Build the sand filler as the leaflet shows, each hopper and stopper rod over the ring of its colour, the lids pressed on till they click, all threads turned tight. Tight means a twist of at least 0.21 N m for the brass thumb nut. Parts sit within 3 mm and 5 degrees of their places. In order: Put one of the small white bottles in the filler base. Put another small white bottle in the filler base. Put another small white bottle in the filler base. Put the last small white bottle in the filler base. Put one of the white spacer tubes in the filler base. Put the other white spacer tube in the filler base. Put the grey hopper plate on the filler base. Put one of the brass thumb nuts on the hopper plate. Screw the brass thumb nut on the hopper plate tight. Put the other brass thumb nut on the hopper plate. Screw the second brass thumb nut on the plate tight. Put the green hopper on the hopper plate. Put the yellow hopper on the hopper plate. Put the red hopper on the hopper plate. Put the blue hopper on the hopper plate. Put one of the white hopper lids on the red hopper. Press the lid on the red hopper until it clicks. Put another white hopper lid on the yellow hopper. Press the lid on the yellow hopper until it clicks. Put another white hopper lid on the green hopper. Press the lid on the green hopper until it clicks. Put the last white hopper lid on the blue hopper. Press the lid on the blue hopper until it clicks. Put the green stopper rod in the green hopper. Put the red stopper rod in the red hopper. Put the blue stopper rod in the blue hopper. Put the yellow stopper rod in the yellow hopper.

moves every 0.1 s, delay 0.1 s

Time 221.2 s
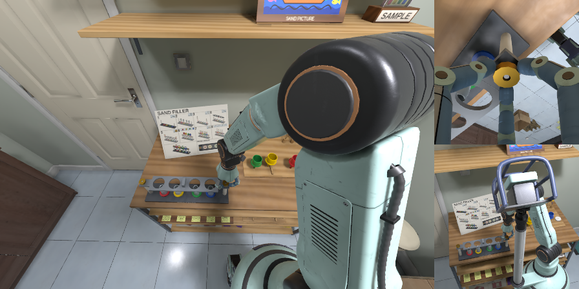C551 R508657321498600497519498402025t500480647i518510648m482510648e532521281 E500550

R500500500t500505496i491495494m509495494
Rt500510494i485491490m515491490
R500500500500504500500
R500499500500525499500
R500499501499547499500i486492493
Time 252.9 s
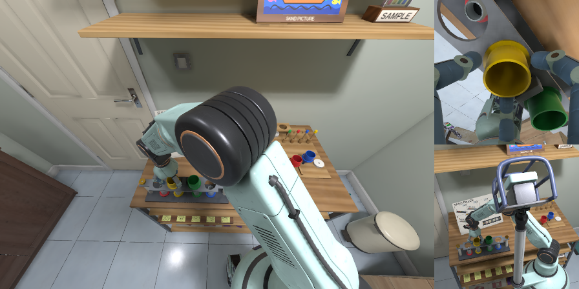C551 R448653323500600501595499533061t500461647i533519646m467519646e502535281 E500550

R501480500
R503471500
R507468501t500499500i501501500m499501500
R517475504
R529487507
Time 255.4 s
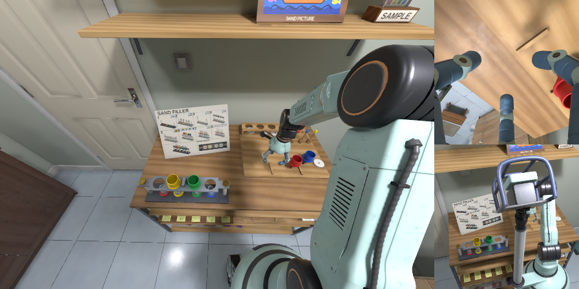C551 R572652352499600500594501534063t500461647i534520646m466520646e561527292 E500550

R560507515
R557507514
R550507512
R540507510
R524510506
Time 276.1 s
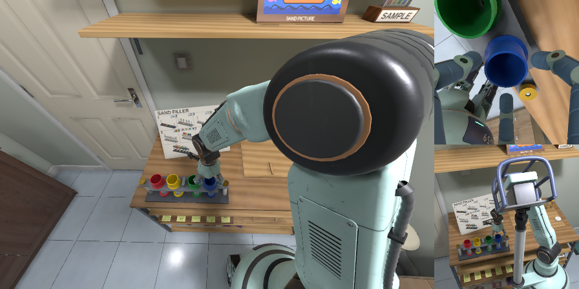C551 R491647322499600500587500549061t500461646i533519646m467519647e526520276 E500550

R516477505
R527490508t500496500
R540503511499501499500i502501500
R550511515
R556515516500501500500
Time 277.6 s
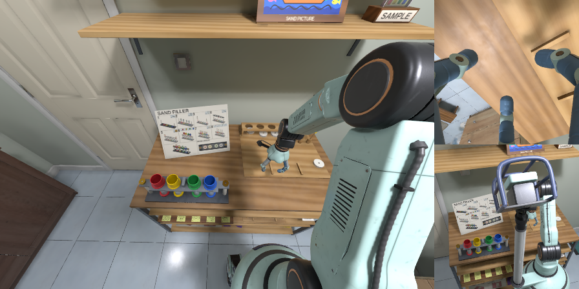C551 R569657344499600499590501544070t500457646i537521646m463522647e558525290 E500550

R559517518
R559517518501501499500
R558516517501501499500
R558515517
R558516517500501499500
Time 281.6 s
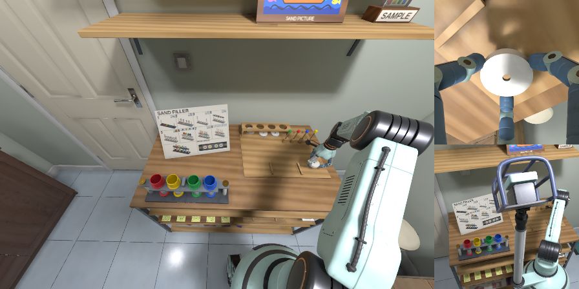C551 R637678362500600500592499538054t500465646i530517646m470518646e599563306 E500550

R441477479
R441477479
R441476479
R441476479
R442477479
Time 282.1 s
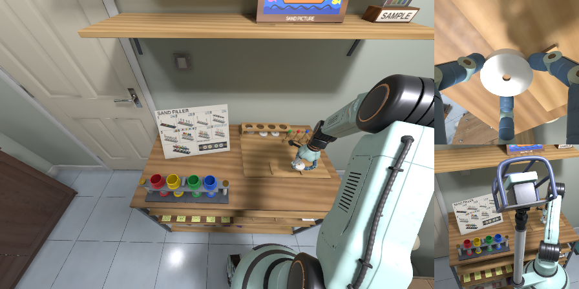C551 R605665350501600501593499538054t500465646i530517646m470518646e581539299 E500550

R442478479
R441478480
R441479482
R439480483
R438482484
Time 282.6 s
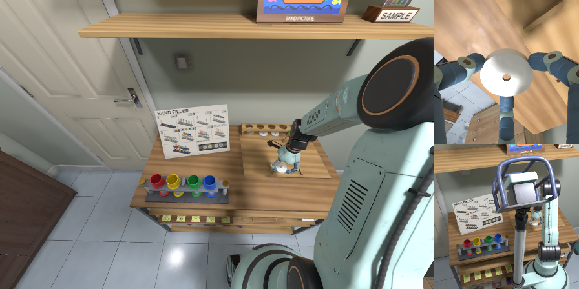C551 R573653339501600501592499538054t500465646i530517646m470518646e562523287 E500550

R438483485
R438485486
R436487488
R435488489
R435489490
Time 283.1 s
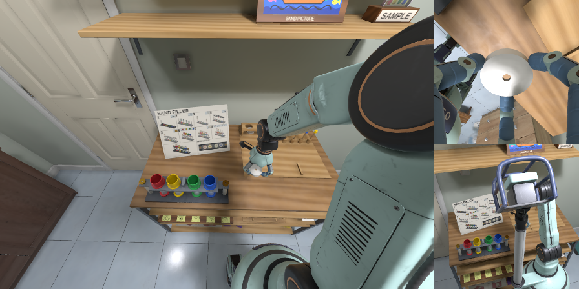C551 R539645332501600501592499538054t500465646i530517646m470518646e548516276 E500550

R434491491
R433493493
R433494494i494495498m506495498
R434496495
R432497496
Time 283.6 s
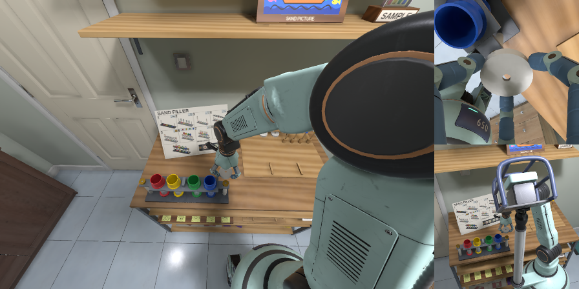C551 R504641327501600500592499538054t500465646i530517646m470517646e536516273 E500550

R432499497
R432500498
R432500499500500500500
R432500499
R433500498
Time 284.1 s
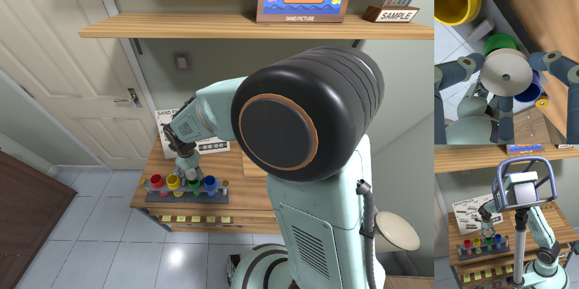C551 R468640325501600500592499538054t500465646i530517646m470517646e518523276 E500550

R434500498
R435501498
R444501498
R455502498
R472507499
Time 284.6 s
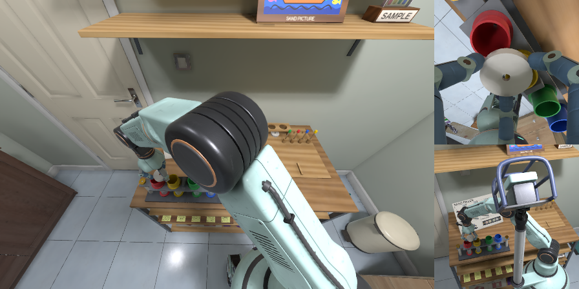C551 R435641324501600500592499538054t500465646i530517646m470517646e499536279 E500550

R487512500
R496509501
hold
hold
hold
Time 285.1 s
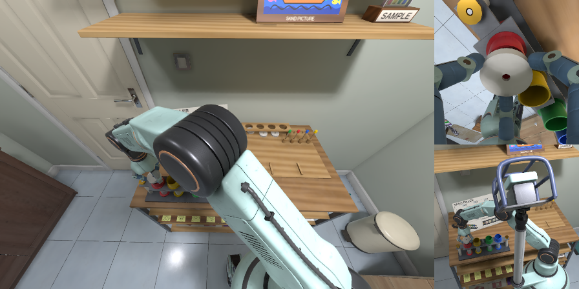C551 R429644324501600500593499538054t500465646i530517646m470517646e493542280 E500550

R499503501498500499500
R498505502495500497500
R497506503495500496500
R498506502496500497500
R499506500m506497499
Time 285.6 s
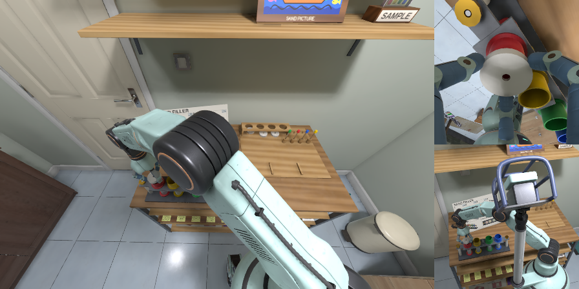C551 R429647324505600494592497538054t500465646i530517646m470517646e491547283 E500550

R500505500
R501503499
R502501498
R502501498502500503500
R502503499504500506500
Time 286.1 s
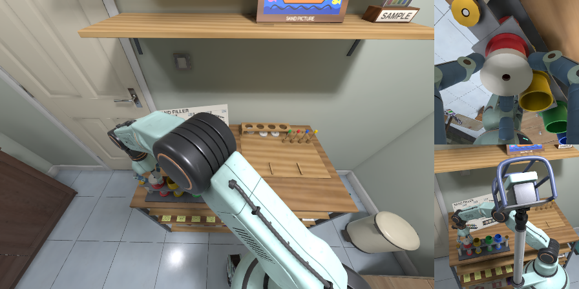C551 R429649324504600494592499538054t500465646i530517646m470517646e491546283 E500550

R502503499505500506500
R501503500504500504500
R499502500
hold
hold
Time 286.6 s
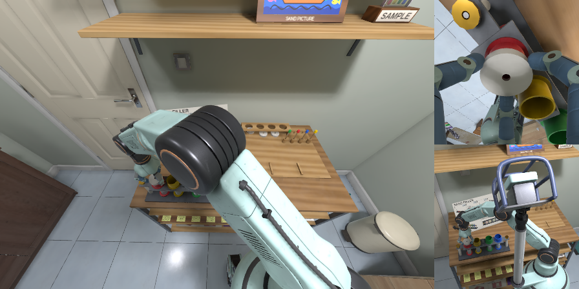C551 R429650324498600500592502538054t500465646i530517646m470517646e493543281 E500550

hold
Rt500504499i495497499m505497499
Rt500501500i498499500m502499500
Rt500499500i501501500m499501500
Rt500497500i503501500m497502500
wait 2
R500499500t500499500i501501500
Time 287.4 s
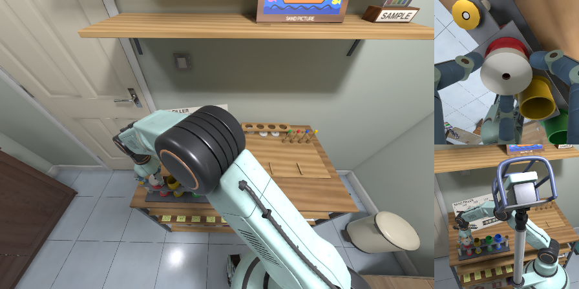C551 R429650324498600500592502538059t500462646i533518646m467519647e493543281 E500550

R500493500
R500486500t500505500i495499500m505497500
R500489500t500505500i496498500
Ri496498500
Rt500505500i496498500m505497500
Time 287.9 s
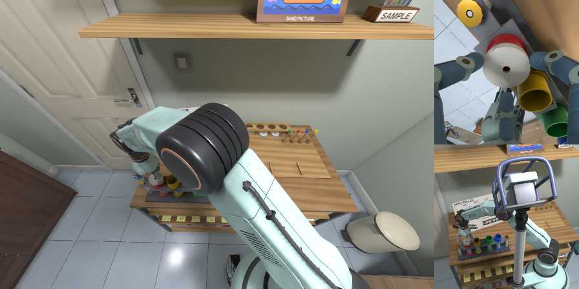C551 R429646324498600500592502538054t500465646i531518646m470517647e494541281 E500550

Rt500505500i496498500m505497500
Ri496498500
Rt500505500i496498500m505497500
Rt500505500i496498500m505497500
Ri496498500
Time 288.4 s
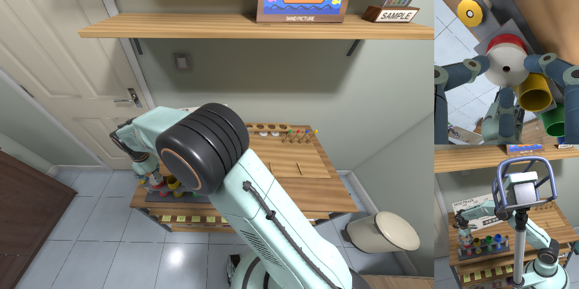C551 R429646324498600500592502538041t500471646i526515646m476514647e494541281 E500550

Rt500505500i496498500m505497500
Rt500504500i496498500m505497500
Rt500504500i496498500m505497500
Rt500505500i496498500m505497500
Ri496498500m505497500
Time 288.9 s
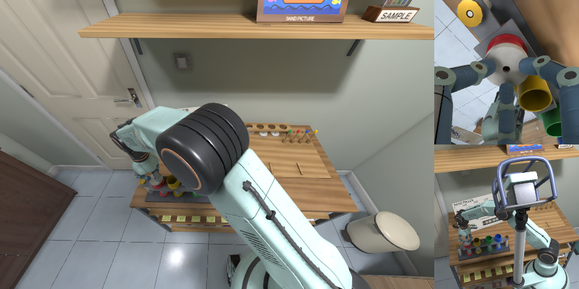C551 R429646324498600500592502538027t500479646i520512646m483510647e494541281 E500550

Rt500505500i496498500m505497500
Rt500505500i496497500m505497500
Rt500505500i496497500m504498499
Rt500505500i496497500
Rt500504500i496498500m502499500
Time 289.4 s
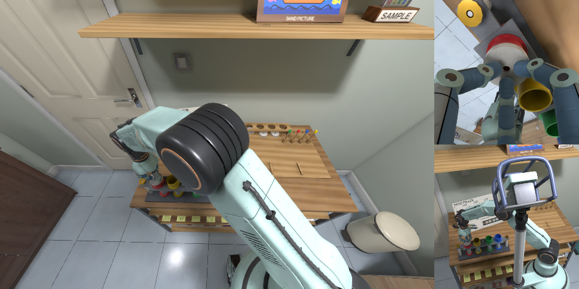C551 R429646324498600500592502538013t500486646i515508647m490506647e494541281 E500550

Ri496498500
Rt500502499i497498499m503498499
Rt500508496i489494494m511493493
Rt500500501i498499500m499500500
R500504500t500499501m498501501
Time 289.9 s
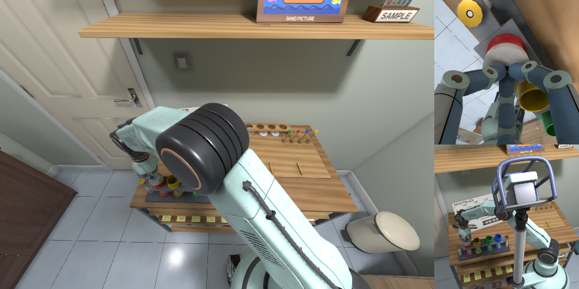C551 R429646324498600500592502538001t500491645i508505645m494504645e494541281 E500550

R500507500t500498501
R500509500
R500510500
R500513500i501500501m499501501
R500515500
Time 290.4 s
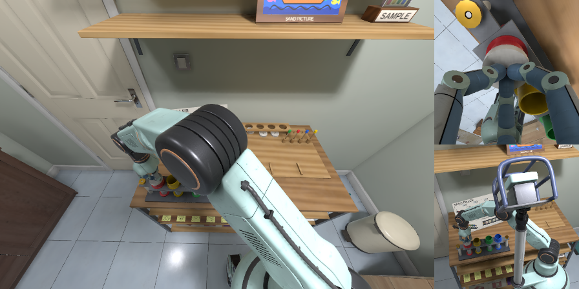C551 R429648324497600500592502538003t500490646i508505646m492504646e493542281 E500550

R500517500t500499501
hold
R499518500t500501499i498499499m502499499
Rt500505497i493496496m507496496
Rt500509495i488493493m512493493
Rt500513494i484490490m516491490
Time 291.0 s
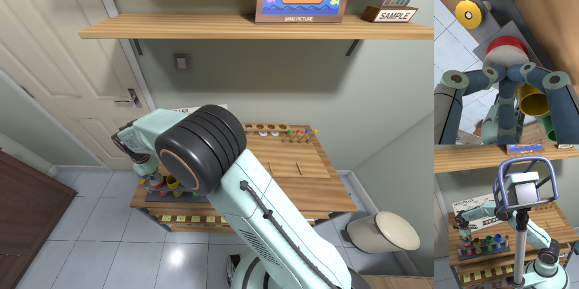C551 R428648324497600500592503538001t500491645i507505644m493504644e492543282 E500550

R502515501t500519489i477485482m523486482
R502509501t500520488i475485479m526485479
R502502501m525486480
R502494501t500519489i477487481m524487481
R502488501t500517490i478487483m522488483
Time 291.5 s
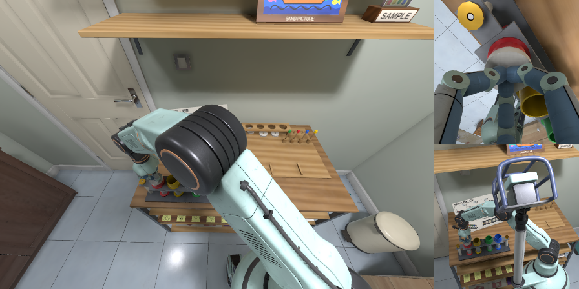C551 R429648324497600500592503538000t500493644i505503643m495502644e494542281 E500550

R501489500t500515491i480488485m520489485
Rt500513492i482489487m518490487
Rt500511493i485491489m516491489
Rt500510495i486492491m514492491
R500498500t500508495i488493492m512494492
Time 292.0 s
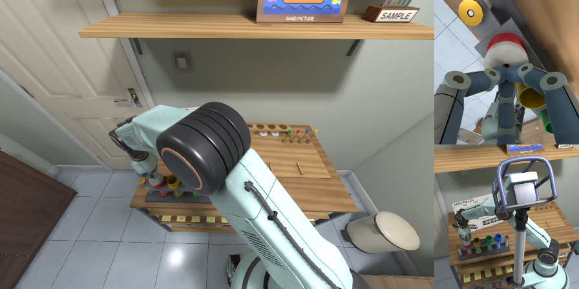C551 R429644324498600500592502538000t500493644i505503644m494503644e495541280 E500550

R500488500t500508496i489493493m511494493
R500476500t500496502i504502502m497502502
R500459500m496502502
R500445499
R501437499
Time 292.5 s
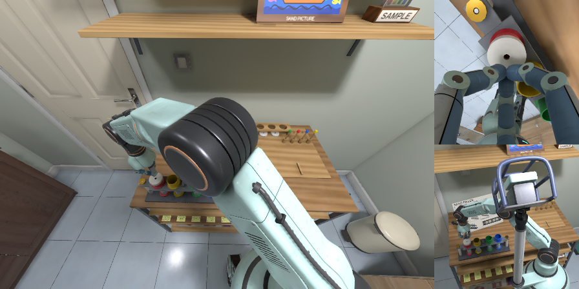C551 R429631324498600500592502538003t500490646i508505646m492504646e499535277 E500550

R501437500
R500436500
R500436500t500501500m501500500
R504439503
R509450508500499499500t500494500i506503500m495504500
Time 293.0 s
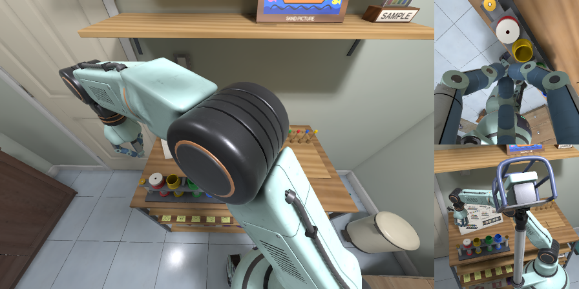C551 R429599324497600500592502538005t500489647i509505646m490505646e502530274 E500550

R517464519501493496500t500481500i516509500m484510500
R527481529503488493500t500473500i526515500m474515500
R535493538505485491500t500474500i524514501m476514501
R543498545506483490500i516509500m484509500
R545501546507482490500
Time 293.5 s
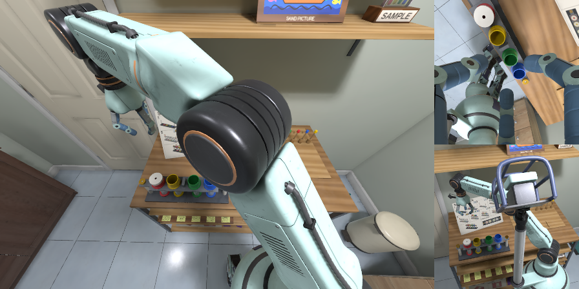C551 R441582336506600505585493552054t500465647i530517647m470517647e504532278 E500550

R545501546508482490500t500497500
R545501546509482491500
R546502546509482492500
R547502545509482492500
R548503543510483493500
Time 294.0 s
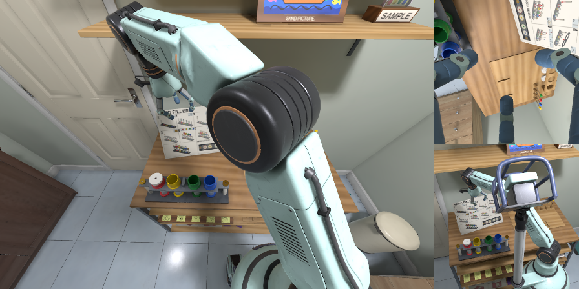C551 R466582362518596523560471574070t500457647i537521646m463521647e513529283 E500550

R550505542511482494500
R552505540512482495500
R553506537512482495500
R555508537513481496500
R555509534513480497500
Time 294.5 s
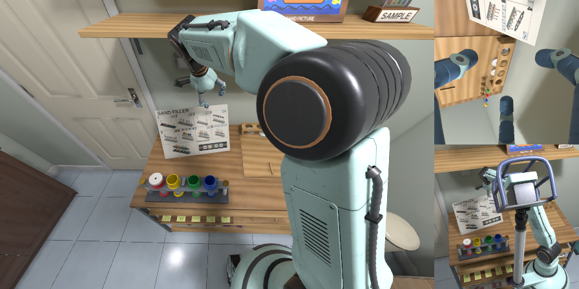C551 R494584385517587546529451582070t500457647i537521646m463521646e528522281 E500550

R557510532514480498500
R558512530514480499500
R556513527513481500500
R546510521510485501500
R536507516508488501500
